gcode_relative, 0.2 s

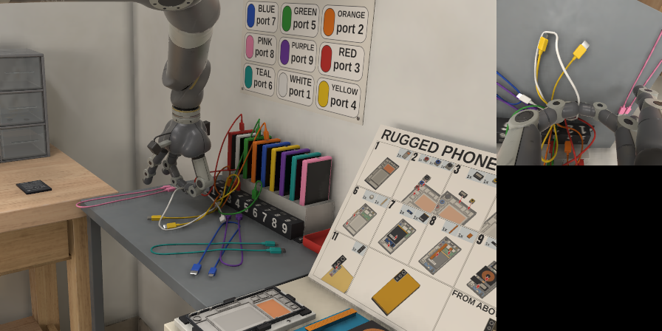R 660 -35 50, 15 12 -98, 14 98 14, 0, tips 0 -12 157, 30 102 173, 0 6 160, -30 106 171. Base. Camera -263 -810 473, 80 53 -29, 56 -83 4

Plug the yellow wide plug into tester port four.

M100 (index) 0.0 -2.8 1.0
M100 (ring) 0.0 -2.6 1.2
